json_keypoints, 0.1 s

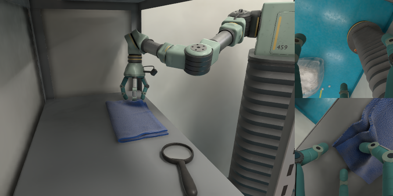R 366 -575 972, 14 4 -99, 86 -50 10, 66, tips 0 -41 147, 36 20 147, -35 20 147. L 418 141 1151, 0 0 -100, 0 -100 0, 142, tips 0 82 147, 71 -41 147, -71 -41 147. Camera 1093 -154 1275, -84 -42 -34, -44 90 0
{"right": {"points": [348.6, -580.2, 1091.1, 328.7, -553.5, 968.1, 402.4, -596.5, 976.7], "thumb": [0.0, -40.8, 146.9], "index": [35.5, 20.4, 147.0], "middle": [-35.5, 20.4, 146.8]}, "left": {"points": [418.4, 141.0, 1271.4, 418.3, 60.0, 1151.4, 417.8, 222.1, 1151.4], "thumb": [0.0, 82.0, 146.6], "index": [71.1, -41.0, 146.5], "middle": [-71.1, -41.0, 146.5]}}

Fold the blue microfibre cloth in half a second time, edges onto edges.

{"right": {"points": [351.8, -576.1, 1110.6, 330.0, -548.9, 987.9, 403.1, -594.8, 995.3], "thumb": [0.0, -40.6, 147.1], "index": [35.5, 20.3, 147.1], "middle": [-36.6, 21.2, 146.5]}, "left": {"points": [418.2, 141.5, 1271.4, 418.2, 60.3, 1151.5, 417.7, 222.4, 1151.3]}}
